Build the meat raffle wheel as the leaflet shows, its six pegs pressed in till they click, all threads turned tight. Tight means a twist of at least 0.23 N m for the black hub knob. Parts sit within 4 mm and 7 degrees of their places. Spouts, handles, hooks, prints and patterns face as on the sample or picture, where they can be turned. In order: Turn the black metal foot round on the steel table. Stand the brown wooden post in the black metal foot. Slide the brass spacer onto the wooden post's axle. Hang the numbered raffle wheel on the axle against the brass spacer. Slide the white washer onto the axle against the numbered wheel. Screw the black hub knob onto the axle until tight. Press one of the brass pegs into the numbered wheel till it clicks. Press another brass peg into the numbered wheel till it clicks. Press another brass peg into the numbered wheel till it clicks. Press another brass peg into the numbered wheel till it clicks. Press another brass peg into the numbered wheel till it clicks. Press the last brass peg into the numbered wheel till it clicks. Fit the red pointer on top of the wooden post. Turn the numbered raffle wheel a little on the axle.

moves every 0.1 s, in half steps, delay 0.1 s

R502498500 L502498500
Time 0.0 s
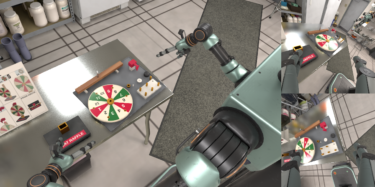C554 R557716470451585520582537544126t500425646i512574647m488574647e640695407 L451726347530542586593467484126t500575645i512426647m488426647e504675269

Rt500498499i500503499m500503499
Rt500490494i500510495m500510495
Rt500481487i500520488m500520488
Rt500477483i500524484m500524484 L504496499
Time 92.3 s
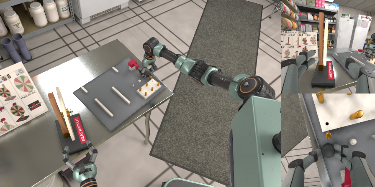C554 R533774486500600501416500445029t500475646i512522647m488522647e592706432 L454727342462504592592500538069t500544646i512458647m488458647e554729269

R501486498t500532484i500477490m500475489
R503480497i500477490
R501470494i500476490
R498460490499500502500t500530486
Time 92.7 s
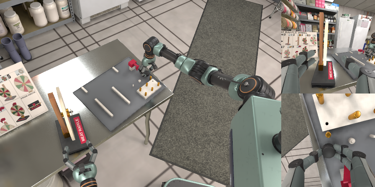C554 R533772486500600501416500445025t500479645i512521646m488520646e592706432 L454727342462504592592500538069t500544646i512458647m488458647e554729269

R487454478498498509500
R475454465495498515500
R459458446493496524500
R450464436493494530500
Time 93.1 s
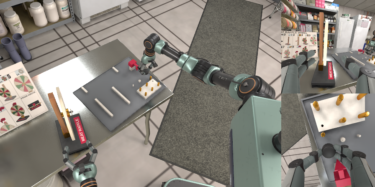C554 R531765483496600500417496445025t500478645i512521646m488520646e597706433 L454727342462504592592500538069t500544646i512458647m488458647e554729269

R441470425492492535500
R438474422492492537500
R437476422492492535500
R437476422490492537500
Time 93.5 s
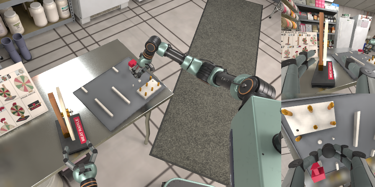C554 R517758469472596494423474442025t500478645i512521646m488520646e604709433 L454727342462504592592500538069t500544646i512458647m488458647e554729269

R434476421490492537500
R438478422490492537500
R436476421490490537500
R438476422492492537500
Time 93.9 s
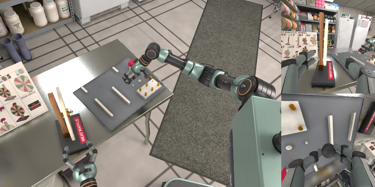C554 R503753453449585486436452440025t500478645i512521646m488520646e606714430 L454727342462504592592500538069t500544646i512458647m488458647e554729269

R438476420492492537500
R440478422492492535500
R439476424492492535500
R441476424492492537500
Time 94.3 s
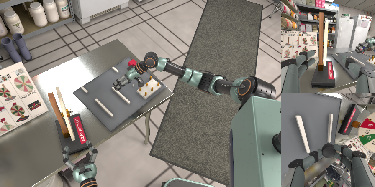C554 R490749437431569478454435440025t500478645i512521646m488520646e605720424 L454727342462504592592500538069t500544646i512458647m488458647e554729269

R442474421492492537500
R444472421492492537500
R442468419490494537500
R444468419490494535500
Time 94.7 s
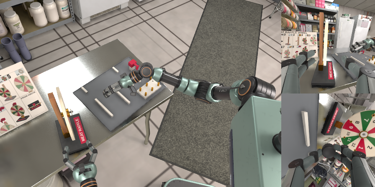C554 R477743421417548471476423442025t500478645i512521646m488520646e601726415 L454727342462504592592500538069t500544646i512458647m488458647e554729269

R446466418490494535500
R448464418492494537500
R448462418492496537500
R451462423492496535500
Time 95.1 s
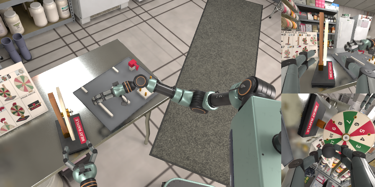C554 R466737407410527465496416446025t500478645i512521646m488520646e594730403 L454727342462504592592500538069t500544646i512458647m488458647e554729269

R458466434492496529500
R465472447495496522500
R473482463497498513500
R480490478497500507500
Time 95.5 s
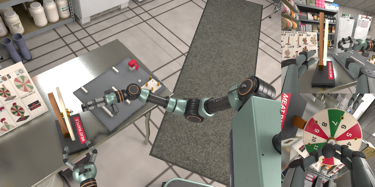C554 R455730392408503462518415451025t500478645i512521646m488520646e586730392 L454727342462504592592500538069t500544646i512458647m488458647e554729269

R487494489
R492496494
R495498497
R497498497
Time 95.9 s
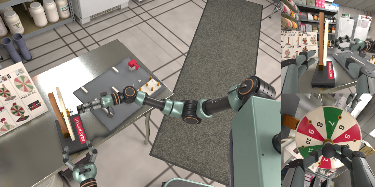C554 R451728389408500462520415452025t500478645i512521646m488520646e582729390 L454727342462504592592500538069t500544646i512458647m488458647e554729269

hold
R500498498
R501498498
hold
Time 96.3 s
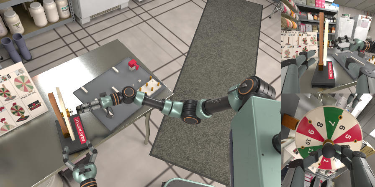C554 R450728388408500462520415452025t500478645i512521646m488520646e581729390 L454727342462504592592500538069t500544646i512458647m488458647e554729269

hold
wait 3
R502498501
hold
hold
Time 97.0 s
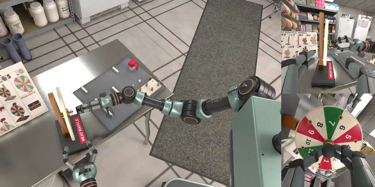C554 R450729388408500462520415452025t500478645i512521646m488520646e581729390 L454727342462504592592500538069t500544646i512458647m488458647e554729269

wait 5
R502496500
R501496498
R500496498
R500496498
R498494499t500529486i500476489m500475489
R497494497
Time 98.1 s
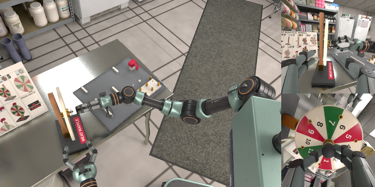C554 R450728388408500462520415452025t500478645i512521646m488520646e581729390 L454727342462504592592500538069t500544646i512458647m488458647e554729269

R497496497
R497498497
R495498495
R495496495
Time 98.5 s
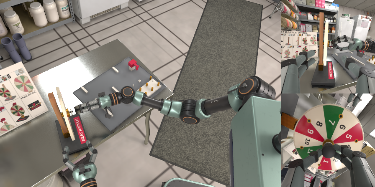C554 R449728388408500462520415452025t500478645i512521646m488520646e580728390 L454727342462504592592500538069t500544646i512458647m488458647e554729269

R495496495
R495496497498500499500
R495498497491500498500
R497498497484500493500
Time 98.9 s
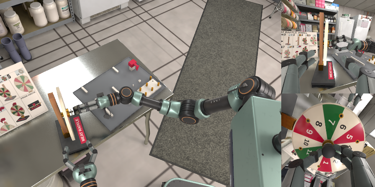C554 R447728387408500462520415452025t500478645i512521646m488520646e578727389 L454727342462504592592500538069t500544646i512458647m488458647e554729269

R497498497477500491500
R497496497473500488500
R497498497468500487500
R499498496466500485500
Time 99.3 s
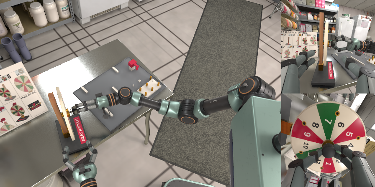C554 R446728387408500462515407465025t500478645i512521646m488520646e577727389 L454727342462504592592500538069t500544646i512458647m488458647e554729269

R499498496468500485500
R497496497470500486500
R497496497475500489500
R500498498482500492500
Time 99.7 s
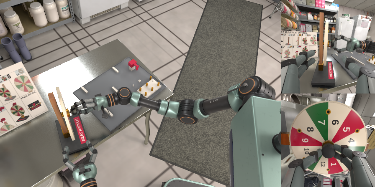C554 R445728386408500462505401488025t500478645i512520646m488520646e576726388 L454727342462504592592500538069t500544646i512458647m488458647e554729269

R501498498488500495500
hold
hold
R501498498459500481500
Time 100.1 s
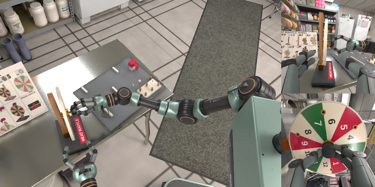C554 R445728386408499462502400497025t500478645i512520646m488520646e576726388 L454727342462504592592500538069t500544646i512458647m488458647e554729269

R501498498418498464500
R501498498397498456500
R501496498397500454500
R501496498394500453500
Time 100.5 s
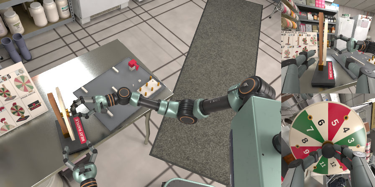C554 R445728386408499461483410541025t500478645i512520646m488520646e576726388 L454727342462504592592500538069t500544646i512458647m488458647e554729269

R501496498394500453500
R501496498397500454500
R501494498395500455500
R501494498393500455500
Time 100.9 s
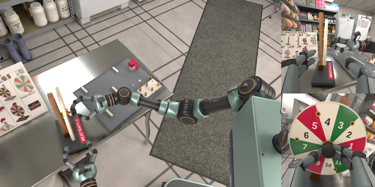C554 R445728386408500462463470588025t500478645i512520646m488520646e576726388 L454727342462504592592500538069t500544646i512458647m488458647e554729269

R501494498393500455500
R501494498395500455500
R502494500395500455500
R502494500395500455500
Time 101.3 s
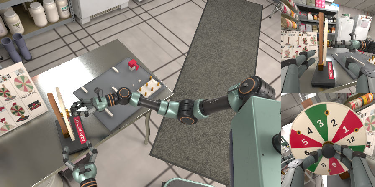C554 R445728386408500462467548581025t500478645i512520646m488520646e576726388 L454727342462504592592500538069t500544646i512458647m488458647e554729269

R500494500395500457500
R500494500395500457500
R500494502395500455500
R500494502395500455500
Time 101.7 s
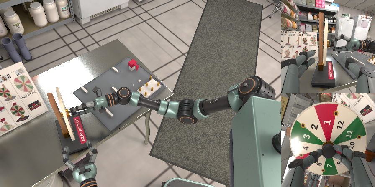C554 R445728386408500462490597524025t500478645i512520646m488520646e576726388 L454727342462504592592500538069t500544646i512458647m488458647e554729269

R502496500395500457500
R502496500395500457500
R502496500393500455500
R502498500395500455500
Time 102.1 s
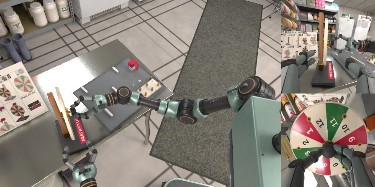C554 R444728387408500461520586452025t500478645i512520646m488520646e576726389 L454727342462504592592500538069t500544646i512458647m488458647e554729269

R502498500402500457500
R502498500434500472500
hold
hold
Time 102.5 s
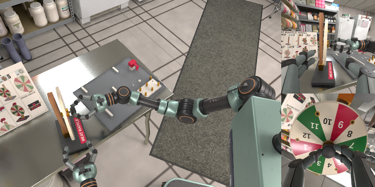C554 R444728387408500461537533413025t500478645i512520646m488520646e575725389 L454727342462504592592500538069t500544646i512458647m488458647e554729269

R502496500500502500500
hold
hold
hold
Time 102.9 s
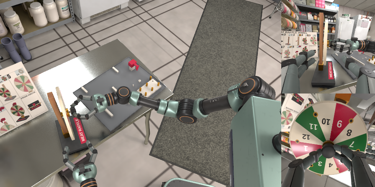C554 R444728387408500461537531412025t500478645i512520646m488520646e576725389 L454727342462504592592500538069t500544646i512458647m488458647e554729269

R502496500505500503500t500520492i500484494m500483494
R502496500510500506500t500505499i500496499m500496499
R502496500514502507500t500499500i500501500m500501500
R501496498520502508500t500498500i500502500m500502500
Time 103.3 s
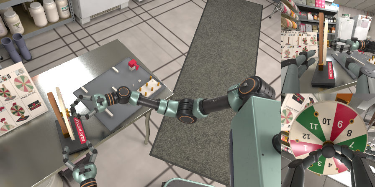C554 R444728387408500461537534413026t500478645i512521646m488520646e575725389 L454727342462504592592500538069t500544646i512458647m488458647e554729269

R503496497550500521500t500497500i500502500m500503500
R503496497582500536500t500497500i500502500m500503500
R501498498601500544500i500502500
R501498498605500545500
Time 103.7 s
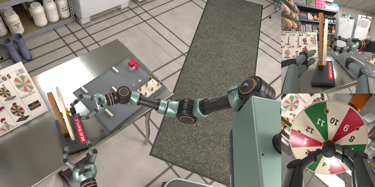C554 R444727387408500461529566431033t500474645i512525646m488524646e576726389 L454727342462504592592500538069t500544646i512458647m488458647e554729269

R503498497610500548500m500502500
R505498497608500549500t500499500i500501500m500502500
R503498497606500547500
R503498497605502545500
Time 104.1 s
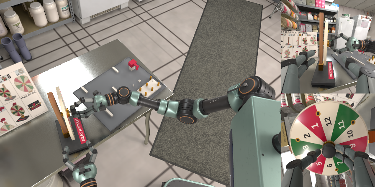C554 R444727386408500461505599488035t500473645i512526646m488526646e576726388 L454727342462504592592500538069t500544646i512458647m488458647e554729269

R503498497608502547500i500501500m500501500
R503498497608500547500t500499500
R501498498608500547500
R502498500606500547500
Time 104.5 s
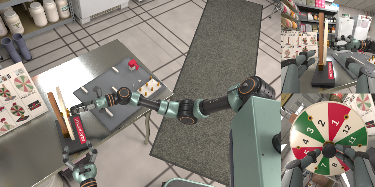C554 R445727386408500462473571565037t500472645i512527646m488527646e576726388 L454727342462504592592500538069t500544646i512458647m488458647e554729269

R504500499608500547500
R504498499609500546500
R504498499605500545500
R502498500608500547500
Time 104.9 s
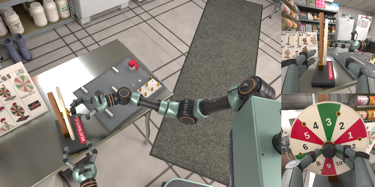C554 R445728386408500462462498592038t500471645i512527646m488527646e576726388 L454727342462504592592500538069t500544646i512458647m488458647e554729269

R502500500606500547500
R502498500608500547500
R502498500608500547500
R502498500608500547500
